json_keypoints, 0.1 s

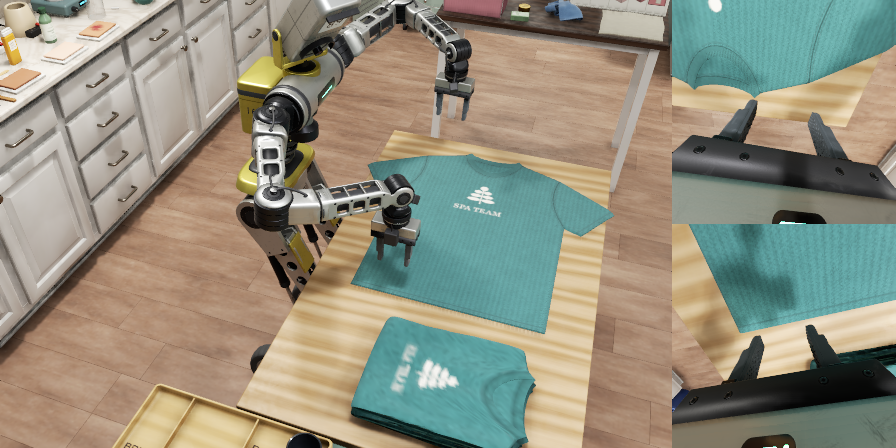R 414 -315 911, 0 0 -100, 100 1 0, 58. L 399 315 969, 0 0 -100, -100 7 0, 70. Base. Camera 736 -1498 2048, -29 71 -64, 93 36 -1
{"right": {"points": [414.0, -314.6, 1030.7, 375.2, -315.2, 910.7, 452.7, -314.3, 910.7]}, "left": {"points": [398.4, 315.2, 1089.0, 354.0, 318.2, 968.8, 443.6, 311.9, 969.1]}, "base": [0.0, 0.0, 0.000]}

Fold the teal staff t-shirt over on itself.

{"right": {"points": [413.3, -315.8, 1018.8, 383.7, -316.2, 898.9, 442.8, -315.5, 898.8]}, "left": {"points": [402.9, 308.8, 1050.8, 373.4, 309.7, 930.8, 432.8, 307.5, 930.9]}}
